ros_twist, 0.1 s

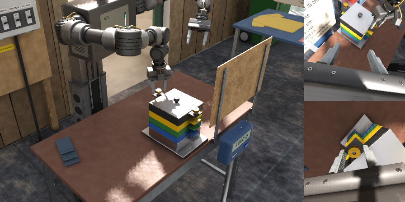R 436 -53 228, -1 1 -100, 69 72 1, 45. L 488 210 399, 20 -67 -71, -96 -28 0, 71. Base. Camera 1167 -1180 1049, -47 69 -55, 82 57 1

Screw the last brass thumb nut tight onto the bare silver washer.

right_twist: {linear: {x: 0.001, y: 0.005, z: -0.001}, angular: {x: -0.01, y: 0.06, z: 2.22}}
right_gripper: {position: 0.045}
left_twist: {linear: {x: 0.000, y: 0.000, z: 0.000}, angular: {x: 0.00, y: 0.00, z: 0.00}}
left_gripper: {position: 0.071}
cmd_vel: {linear: {x: 0.000, y: 0.000}, angular: {z: 0.00}}
